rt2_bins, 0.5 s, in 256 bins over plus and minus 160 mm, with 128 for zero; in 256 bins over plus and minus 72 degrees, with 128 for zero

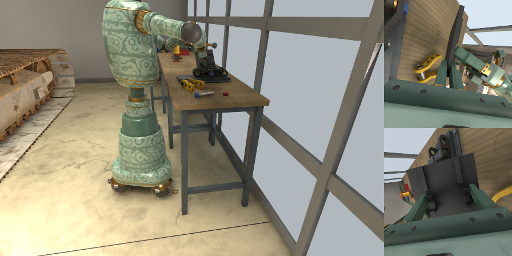R 428 -148 1038, 46 60 -65, -12 -69 -72, 90. L 404 -81 1073, 25 -71 -66, -13 -70 70, 8. Base. Camera -217 -1544 1281, 34 83 -44, 93 -37 2

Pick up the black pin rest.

0 127 122 134 128 128 128 24 128 128 128 128 128 128 254 128 128 128
